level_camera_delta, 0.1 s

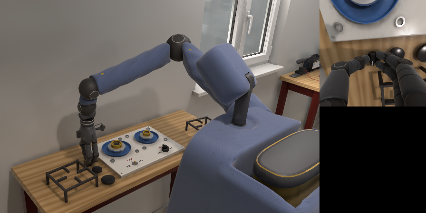R -279 856 1268, -1 100 0, 56 1 -83, 15, tips 0 -20 176, 15 18 178, -15 18 178. Base. Camera 871, 2 41 91, 100 -6 0

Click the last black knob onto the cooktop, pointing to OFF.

R500500500500500500495t500504500i500501500m500495500 B500500500
